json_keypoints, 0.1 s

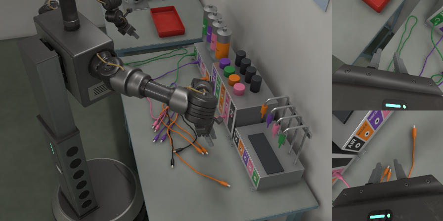R 362 -535 122, 20 -34 -92, -86 -51 0, 34. L 535 300 159, 58 0 -82, 0 -100 0, 34. Base. Camera -487 -1296 1420, 44 56 -70, 79 -62 -1
{"right": {"points": [337.8, -494.9, 232.6, 384.7, -521.2, 122.0, 338.4, -549.0, 122.2]}, "left": {"points": [465.5, 299.8, 256.8, 534.9, 272.9, 158.8, 534.7, 327.2, 158.8]}, "base": [0.0, 0.0, 0.000]}

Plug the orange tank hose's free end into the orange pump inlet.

{"right": {"points": [301.6, -538.5, 215.9, 351.9, -579.3, 111.3, 303.5, -603.3, 111.4]}, "left": {"points": [465.7, 300.1, 256.6, 535.1, 273.3, 158.6, 534.9, 327.6, 158.6]}, "base": [0.1, 0.0, 0.000]}
